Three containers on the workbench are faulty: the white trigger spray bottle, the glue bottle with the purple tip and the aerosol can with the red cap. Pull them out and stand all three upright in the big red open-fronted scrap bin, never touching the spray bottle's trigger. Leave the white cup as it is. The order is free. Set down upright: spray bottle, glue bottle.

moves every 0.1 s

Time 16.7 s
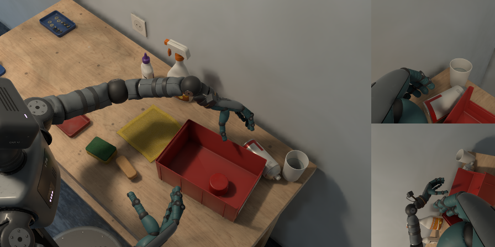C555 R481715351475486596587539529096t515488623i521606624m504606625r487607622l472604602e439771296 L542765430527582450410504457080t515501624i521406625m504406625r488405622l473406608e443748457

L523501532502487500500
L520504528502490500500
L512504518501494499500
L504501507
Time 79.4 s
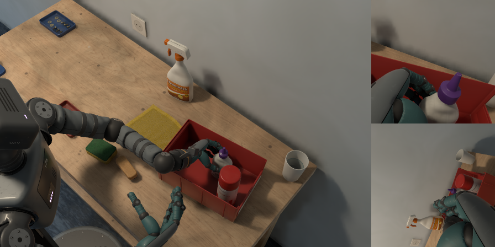C555 R481715351475486596587540529096t515488623i521606624m504606625r487607622l472604602e439771297 L528782412577562485480500402052t515490624i521424625m504421625r487422622l473424610e438774437

Lt500507500m500490501l500485500
Lt500502500i500493500m500495500
Lt500498500l500497500
hold
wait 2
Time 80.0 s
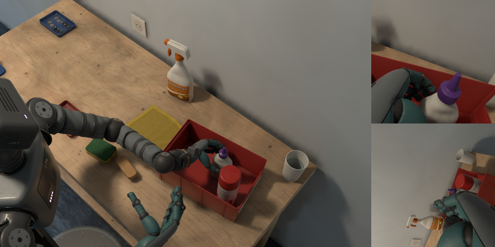C555 R481715351474486596587539529096t515488623i521606624m504606625r487607622l472604602e439771297 L528782412577562485480500402065t515493624i521414625m504414625r487413622l473411609e438774437

L490492502
L481484504
L474475506500501501500e498496514
L473466507500503501500e500492516
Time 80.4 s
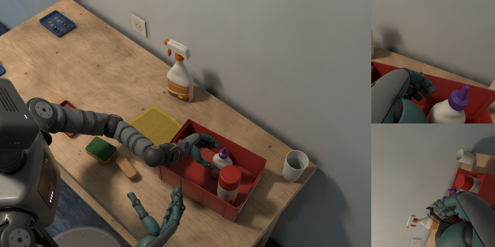C555 R481715351474486596587539529096t515488623i521606624m504606625r487607622l472604602e439771297 L519774414576563484479500402065t515493624i521414625m504414625r487413622l473411609e437774441

L484457507501508501500e505486515
L498452507501513502500t500502500i500498500m500497500r500497500l500498499e509479515
L501454516500515502500t500507500i500492500m500492500r500492500l500494498e505477521
L496461527500515502500t500513500i500487500m500487500r500487500l500490496
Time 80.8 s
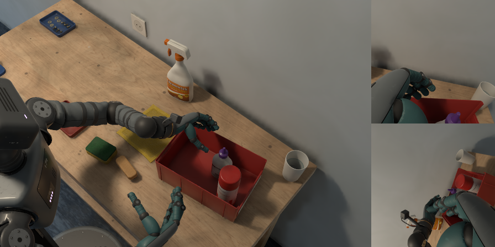C555 R481715351475486596587540529096t515488623i521606624m504606625r487607622l472604602e439771297 L517754419570565470461500408075t515498624i521408626m504408625r487408622l472406607e439766449

L484475536500510501500t500512500m500488500r500488500l500491496
L472488541500504500500i500493500
L467497542
L466500542e459497534
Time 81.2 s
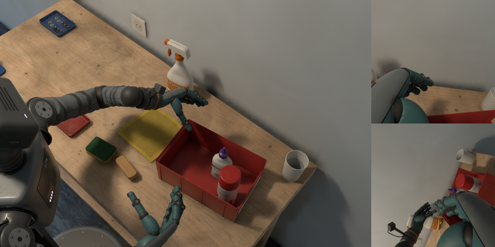C555 R481715351474486596587539529096t515488623i521606624m504606625r487607622l472604602e439771297 L505750437568565465455500411095t515508624i521398625m504399625r487398622l473400605e427763464

L466500541500499500500
L467500541
L468500541500499501500
L469498540501499501500
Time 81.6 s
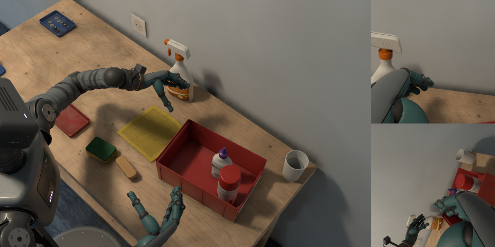C555 R481715351474486596587539529096t515488623i521606624m504606625r487607622l472604602e439771297 L491750456567566466456499410095t515508624i521398625m504399625r487398622l473400605e405760477

L469497540
L468497542500498501500
L466499543
L465500542500498500500
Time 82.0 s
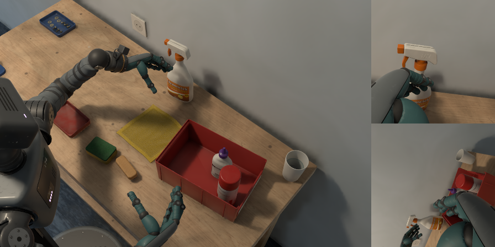C555 R481715351474486596587540529096t515488623i521606624m504606625r487607622l472604602e439771297 L477749474567566467457499410095t515508624i521398625m504399625r487398622l473400605e390767475

L466501542501497500500
L467502542501497500500
L471503544500497500500
L477503547500497499500
